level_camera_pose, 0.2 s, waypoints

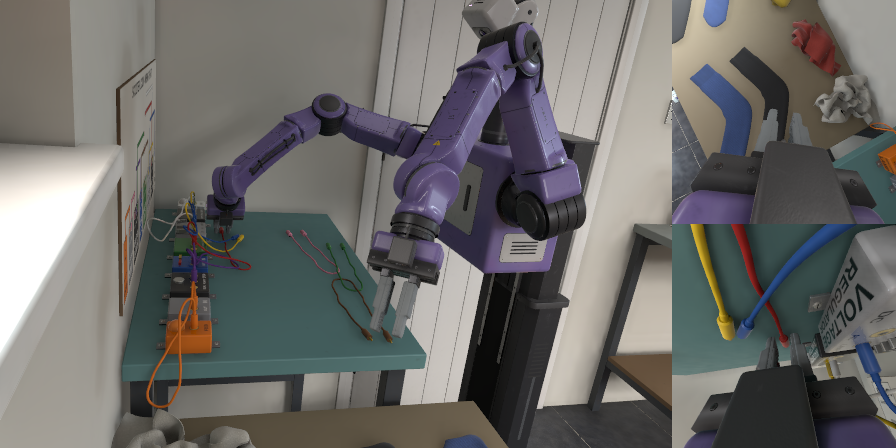R -259 510 1448, -17 78 60, -96 0 -27, 20. L 109 356 678, -20 84 -51, -93 1 38, 20. Base. Camera 1349, 3 31 95, 99 -11 0
R435628612483578560404500473020 L527589420480584449407501538020 B500500500

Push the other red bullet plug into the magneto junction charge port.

R435628612483578560404500473000 L527589420480584449408501538020
